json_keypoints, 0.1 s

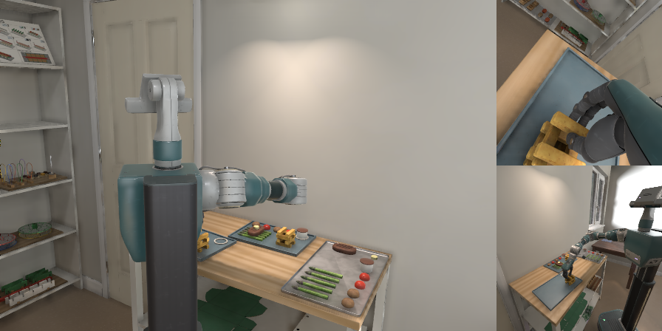R 535 -125 84, 0 2 -100, 77 64 2, 12, tips 16 34 124, 24 61 125, 7 61 125, -10 42 57, -22 41 52. Base. Camera -922 28 691, 95 -24 -22, -24 -97 3
{"arm": {"points": [534.8, -127.5, 203.5, 522.7, -135.1, 83.3, 547.6, -114.6, 83.8], "thumb": [15.6, 33.9, 124.0], "index": [23.8, 61.2, 125.0], "middle": [6.7, 61.1, 125.0], "ring": [-10.5, 41.9, 57.4], "little": [-21.6, 41.0, 52.3]}, "base": [0.0, 0.0, 0.000]}

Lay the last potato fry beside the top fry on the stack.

{"arm": {"points": [533.6, -127.5, 198.7, 526.9, -131.5, 78.6, 541.9, -118.4, 78.9], "thumb": [15.4, 40.5, 122.0], "index": [23.1, 58.5, 124.3], "middle": [6.2, 58.2, 123.4], "ring": [-10.7, 42.1, 57.1], "little": [-21.2, 40.9, 52.3]}, "base": [0.1, 0.0, 0.000]}
